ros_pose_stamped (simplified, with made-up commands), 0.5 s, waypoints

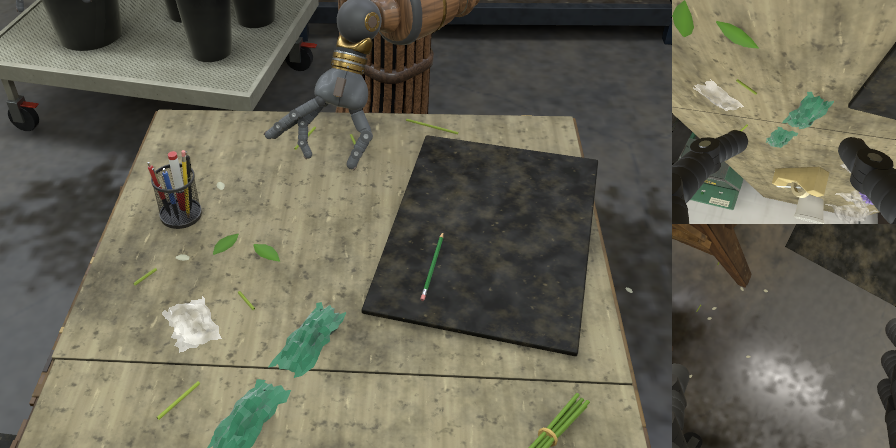R 693 -249 1079, 19 30 -93, 95 -31 9, 126, tips 0 -75 145, 23 74 147, 0 74 147, -23 74 147. L 592 622 1069, 55 24 -80, -59 79 -16, 61, tips 0 47 145, 23 -102 129, 0 -32 147, -23 -102 129. Camera 1281 1517 1927, -46 -58 -67, -76 64 -4
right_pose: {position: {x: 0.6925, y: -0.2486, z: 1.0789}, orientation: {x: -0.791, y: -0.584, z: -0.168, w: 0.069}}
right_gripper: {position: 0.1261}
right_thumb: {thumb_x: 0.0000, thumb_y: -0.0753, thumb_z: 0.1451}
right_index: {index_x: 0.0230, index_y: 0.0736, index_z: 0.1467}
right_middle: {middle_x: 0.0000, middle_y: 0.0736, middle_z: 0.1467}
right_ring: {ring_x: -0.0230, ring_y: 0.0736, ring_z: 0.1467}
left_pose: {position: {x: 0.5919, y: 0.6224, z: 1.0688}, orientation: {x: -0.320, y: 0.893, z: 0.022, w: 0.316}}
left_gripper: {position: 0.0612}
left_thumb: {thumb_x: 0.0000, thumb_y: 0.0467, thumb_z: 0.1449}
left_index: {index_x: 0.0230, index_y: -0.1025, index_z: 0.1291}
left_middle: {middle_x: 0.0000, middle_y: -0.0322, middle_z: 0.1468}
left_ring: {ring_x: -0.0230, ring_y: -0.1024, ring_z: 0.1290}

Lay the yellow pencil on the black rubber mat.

right_pose: {position: {x: 0.6928, y: -0.2475, z: 1.0799}, orientation: {x: -0.791, y: -0.585, z: -0.168, w: 0.069}}
left_pose: {position: {x: 0.6399, y: 0.5502, z: 1.1033}, orientation: {x: -0.331, y: 0.876, z: 0.043, w: 0.348}}
left_gripper: {position: 0.0311}
left_thumb: {thumb_x: 0.0000, thumb_y: 0.0273, thumb_z: 0.1450}
left_index: {index_x: 0.0230, index_y: -0.1021, index_z: 0.1295}
left_middle: {middle_x: 0.0000, middle_y: -0.0203, middle_z: 0.1468}
left_ring: {ring_x: -0.0230, ring_y: -0.1025, ring_z: 0.1289}
